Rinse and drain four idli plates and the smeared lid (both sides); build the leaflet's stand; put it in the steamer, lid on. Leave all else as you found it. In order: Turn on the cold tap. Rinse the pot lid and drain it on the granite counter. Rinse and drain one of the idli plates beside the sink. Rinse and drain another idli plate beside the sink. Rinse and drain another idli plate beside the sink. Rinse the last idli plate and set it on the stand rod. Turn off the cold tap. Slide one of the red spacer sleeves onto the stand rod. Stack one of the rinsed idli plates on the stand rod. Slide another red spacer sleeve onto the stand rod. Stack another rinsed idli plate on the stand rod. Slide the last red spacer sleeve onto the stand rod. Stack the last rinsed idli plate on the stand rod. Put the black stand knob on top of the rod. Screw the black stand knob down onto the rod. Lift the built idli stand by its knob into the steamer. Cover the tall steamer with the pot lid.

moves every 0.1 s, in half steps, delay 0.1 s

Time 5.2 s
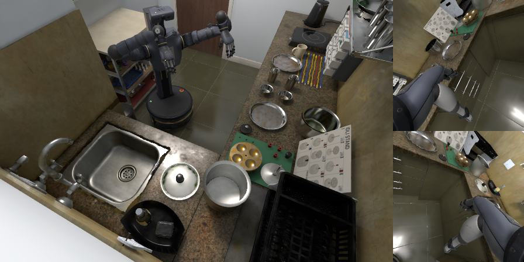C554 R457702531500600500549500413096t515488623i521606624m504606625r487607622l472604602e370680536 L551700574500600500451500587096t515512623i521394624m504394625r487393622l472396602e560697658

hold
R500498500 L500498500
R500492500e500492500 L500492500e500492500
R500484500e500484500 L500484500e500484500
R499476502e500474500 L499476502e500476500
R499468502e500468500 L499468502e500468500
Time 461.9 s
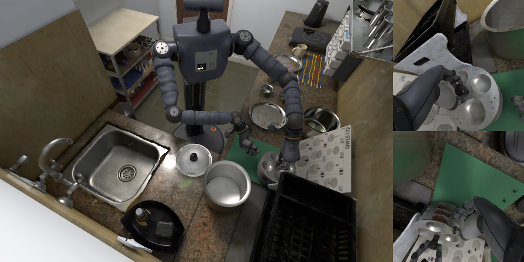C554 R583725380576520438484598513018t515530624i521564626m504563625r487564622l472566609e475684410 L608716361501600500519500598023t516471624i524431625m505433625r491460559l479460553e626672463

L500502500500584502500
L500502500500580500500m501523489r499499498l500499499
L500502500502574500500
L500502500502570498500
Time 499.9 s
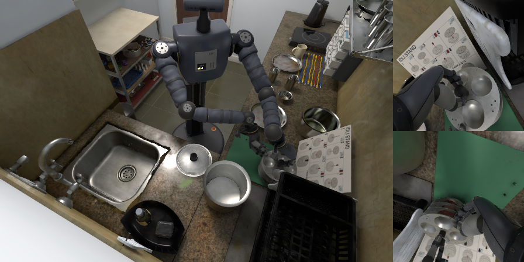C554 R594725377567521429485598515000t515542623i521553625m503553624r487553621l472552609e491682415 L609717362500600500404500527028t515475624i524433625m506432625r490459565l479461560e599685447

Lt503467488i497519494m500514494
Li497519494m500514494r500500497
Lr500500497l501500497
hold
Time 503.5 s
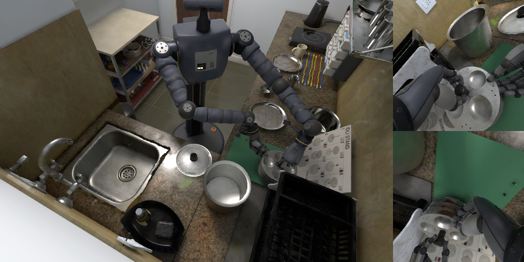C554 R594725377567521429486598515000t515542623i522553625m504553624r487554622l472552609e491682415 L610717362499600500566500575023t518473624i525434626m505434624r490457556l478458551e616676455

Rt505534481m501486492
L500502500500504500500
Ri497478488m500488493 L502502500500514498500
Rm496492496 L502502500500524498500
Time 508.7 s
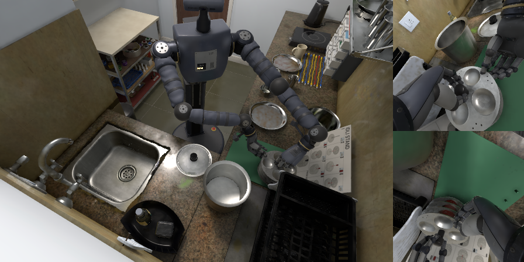C554 R592725375575521438484598513000t515541623i520552624m503553624r487553621l472552609e485681412 L609717361500600500585500553023t522472624i525433625m504435624r490458557l478458551e610669446

Lt491460480r500498499
hold
L500500504t494467486i496519494m501516493r500499500
L498498504t496487496i499507498m501506498r500501500
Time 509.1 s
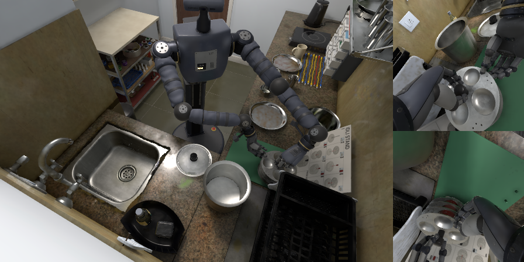C554 R592725375575521438484598513000t515541623i520552624m503553624r487553621l472552609e485681412 L609717361500600500585500553023t520472624i525433625m504434624r490457556l478458551e610669446

L498498504500500500500t501501500i500499500m500499500
L498498504502478500500t501502500i501498500m500499500
R498498498 L498498504502450500500t500503500i500497500m500498500
L500498504500434500500t500503500i500496500m500497500
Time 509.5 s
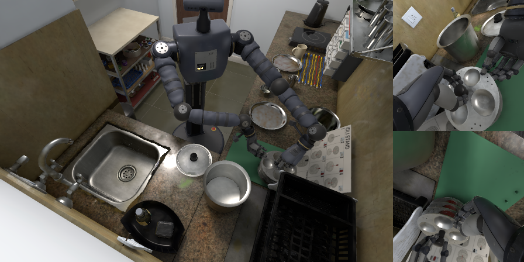C554 R592725375575521437484598513000t515541623i520552624m503553624r487553621l472552609e485681412 L609717362500600501574499567029t521475624i525430625m504431625r490458556l478458551e614674452

L500498504498426500500t498509500i500493500m501492500r500502503l501502502
Rm502485490r501493497 L500500502498422500500t496507500i499495500m502491500r500502506l500502505
L498500500500424500500t495505500r500500505l501502505
L498498498500444500500m501499500r500500503l500501503
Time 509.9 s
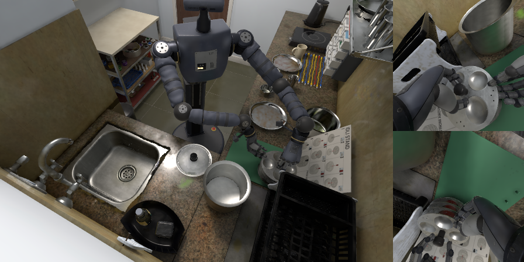C554 R592725375575521437484598513000t515541623i520552624m505553624r487553621l472552609e485681412 L609717362500600501528499596044t518482624i524424625m506422625r490460561l478461555e620682462

Rm500488492 L498496498498472500500r500500502l500500502
L500498500r500500502l500500502
Lm500501500r500500502
Rt505534481m502485491 Lr500500502l501500502
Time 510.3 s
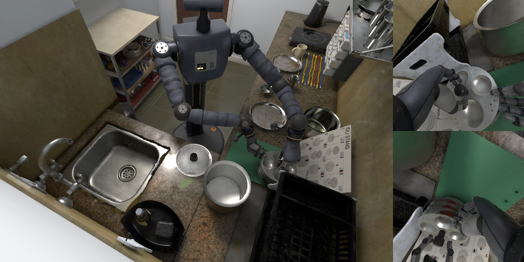C554 R592725375575521437484598513000t515541623i520552624m503553624r487553621l472552609e485681412 L609717362500600500516500599044t516483624i524424625m506423625r490459563l478461558e621683463

Lr500500502
Lr500500502
L498498502t499500500l500500501
Rm501486492
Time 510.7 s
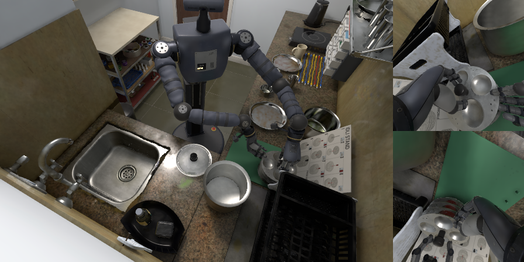C554 R592725375575521437484598513000t515541623i520552624m504553624r487553621l472552609e485681412 L609717362500600500516500599044t516483624i524424625m506424625r490459566l479461559e621683463

L500500502
L500500502e504496502
Le506494504
hold
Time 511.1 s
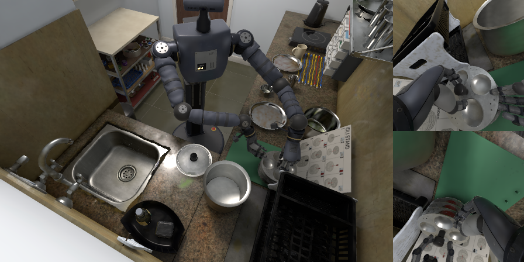C554 R592725375575521438484598513000t515541623i520552624m504553624r487553621l472552609e485681412 L609717362500600500516500599044t515483624i524424625m506424625r490459566l479461560e622682464

hold
L498498496t500496500i500505500m500505500
L498498494
L498500494t500496500m500505500
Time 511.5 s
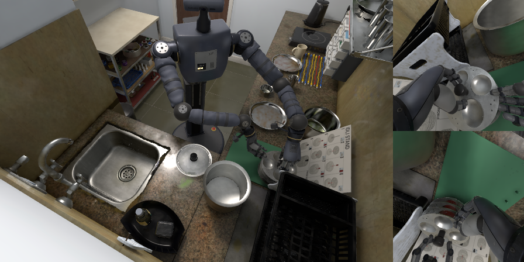C554 R592725375575521438484598513000t515541623i520552624m504553624r487553621l472552609e485681412 L609717361500600500516500599037t515480624i524428625m506427625r490459566l479461560e621682463

L498500498t500497500i500505500m500505500
Lt500497500m500505500
Lt500497500i500505500m500505500
L500500502t500497500i500505500m500505500
